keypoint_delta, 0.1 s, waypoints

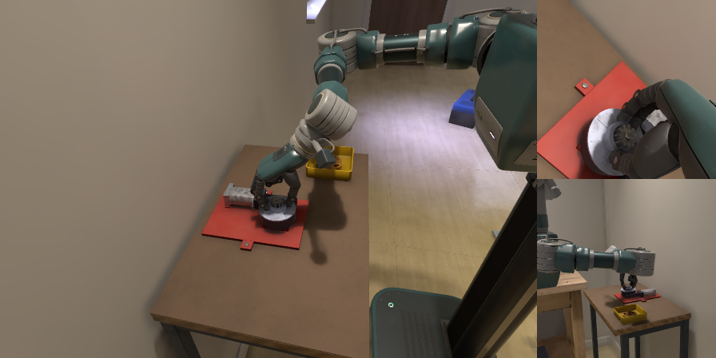R -8 457 506, 0 100 0, -100 0 4, 31, tips 14 24 124, 24 70 125, 5 71 125, -10 43 56, -22 42 51. Base. Camera 521, -4 61 79, 100 6 0

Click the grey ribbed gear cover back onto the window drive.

R500499499506499502497500501t500499500i500501500m500501500r500500500l501500501 B500500500
